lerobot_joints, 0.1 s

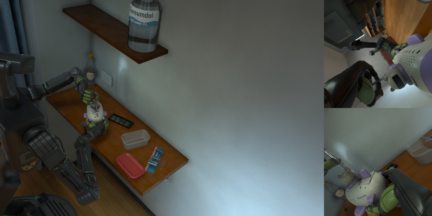R joints 20 30 -59 117 -32 -43 149, 463 20 81, 44 88 -20, 89 -45 -1, 73, tips 16 3 125, 21 92 126, 4 90 125, -12 85 121, -28 104 102. L joints 43 28 -27 96 114 -78 -141, 471 20 220, 46 -87 -19, 89 45 8, 0, tips 18 -37 106, 19 -54 107, 6 -45 61, -10 -44 55, -22 -42 50. Torso joints 399. Base. Camera -292 -1062 1271, 61 49 -62, 71 -70 14
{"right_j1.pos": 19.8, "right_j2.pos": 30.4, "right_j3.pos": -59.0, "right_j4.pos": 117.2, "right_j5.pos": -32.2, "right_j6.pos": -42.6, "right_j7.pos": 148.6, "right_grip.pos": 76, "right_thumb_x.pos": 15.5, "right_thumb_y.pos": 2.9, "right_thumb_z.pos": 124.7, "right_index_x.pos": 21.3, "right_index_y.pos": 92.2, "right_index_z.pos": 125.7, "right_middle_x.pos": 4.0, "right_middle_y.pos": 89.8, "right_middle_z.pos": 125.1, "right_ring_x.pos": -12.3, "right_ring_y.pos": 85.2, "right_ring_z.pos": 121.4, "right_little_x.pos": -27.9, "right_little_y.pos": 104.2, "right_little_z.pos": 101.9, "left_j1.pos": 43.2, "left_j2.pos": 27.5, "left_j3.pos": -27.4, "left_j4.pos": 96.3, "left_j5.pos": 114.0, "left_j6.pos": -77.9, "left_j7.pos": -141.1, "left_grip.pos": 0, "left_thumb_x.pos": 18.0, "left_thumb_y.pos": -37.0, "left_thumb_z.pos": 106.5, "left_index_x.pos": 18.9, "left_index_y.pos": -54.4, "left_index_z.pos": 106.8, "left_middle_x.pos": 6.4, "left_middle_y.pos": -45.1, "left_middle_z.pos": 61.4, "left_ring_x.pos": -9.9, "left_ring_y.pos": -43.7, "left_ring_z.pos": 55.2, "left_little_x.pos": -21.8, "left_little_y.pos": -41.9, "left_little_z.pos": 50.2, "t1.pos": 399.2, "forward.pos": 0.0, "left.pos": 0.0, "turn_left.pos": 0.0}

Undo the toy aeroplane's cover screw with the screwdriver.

{"right_j1.pos": 19.7, "right_j2.pos": 30.4, "right_j3.pos": -59.0, "right_j4.pos": 117.2, "right_j5.pos": -32.4, "right_j6.pos": -42.5, "right_j7.pos": 148.6, "right_grip.pos": 61, "right_thumb_x.pos": 18.8, "right_thumb_y.pos": 57.0, "right_thumb_z.pos": 111.6, "right_index_x.pos": 20.1, "right_index_y.pos": 55.3, "right_index_z.pos": 121.6, "right_middle_x.pos": 4.6, "right_middle_y.pos": 69.9, "right_middle_z.pos": 122.1, "right_ring_x.pos": -12.3, "right_ring_y.pos": 85.0, "right_ring_z.pos": 121.4, "right_little_x.pos": -28.1, "right_little_y.pos": 104.8, "right_little_z.pos": 101.3, "left_j1.pos": 41.3, "left_j2.pos": 29.2, "left_j3.pos": -26.9, "left_j4.pos": 101.5, "left_j5.pos": 110.5, "left_j6.pos": -72.6, "left_j7.pos": -136.1, "left_grip.pos": 0, "left_thumb_x.pos": 19.3, "left_thumb_y.pos": -48.0, "left_thumb_z.pos": 102.1, "left_index_x.pos": 22.9, "left_index_y.pos": -38.9, "left_index_z.pos": 93.9, "left_middle_x.pos": 6.4, "left_middle_y.pos": -45.1, "left_middle_z.pos": 61.5, "left_ring_x.pos": -10.0, "left_ring_y.pos": -43.8, "left_ring_z.pos": 55.1, "left_little_x.pos": -21.4, "left_little_y.pos": -41.8, "left_little_z.pos": 50.3, "t1.pos": 399.3, "forward.pos": 0.0, "left.pos": 0.0, "turn_left.pos": 0.0}
